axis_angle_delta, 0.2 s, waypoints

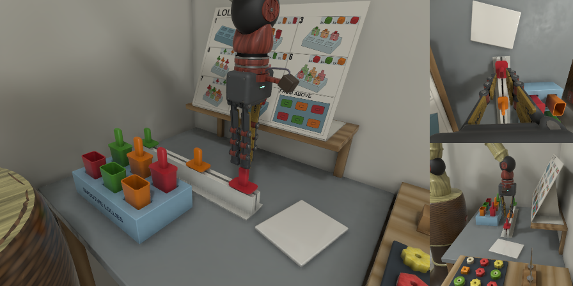R 518 -209 140, 0 0 -100, -100 10 0, 24. Camera 74 -431 394, 75 51 -42, 57 -82 1

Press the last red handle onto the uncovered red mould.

position: 0.0 0.2 -1.4; rotation: -0.92 0.35 -0.14 0.1
